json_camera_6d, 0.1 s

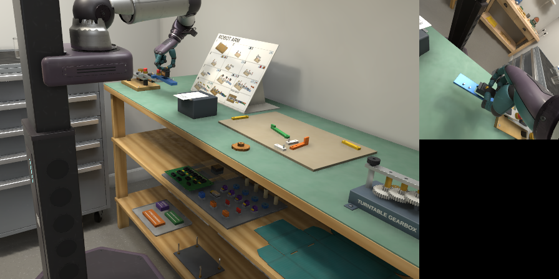R -194 -302 1689, -5 91 40, -81 21 -56, 7, tips 19 31 107, 19 61 109, 7 45 62, -10 43 56, -22 42 51. Base. Camera 1301, 4 -93 -36
{"arm": {"position": [-0.194, -0.302, 1.689], "rotation": [0.591, 0.351, -0.726, -0.806, 0.206, -0.556], "gripper": 0.007, "thumb": [0.019, 0.031, 0.107], "index": [0.019, 0.061, 0.109], "middle": [0.007, 0.045, 0.062], "ring": [-0.010, 0.043, 0.056], "little": [-0.022, 0.042, 0.051]}, "base": [0.000, 0.000, 0.000]}

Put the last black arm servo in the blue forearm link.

{"arm": {"position": [-0.196, -0.296, 1.690], "rotation": [0.586, 0.348, -0.731, -0.810, 0.254, -0.529], "gripper": 0.000, "thumb": [0.019, 0.037, 0.103], "index": [0.020, 0.053, 0.104], "middle": [0.007, 0.044, 0.063], "ring": [-0.010, 0.043, 0.055], "little": [-0.021, 0.042, 0.051]}, "base": [0.000, 0.000, 0.000]}
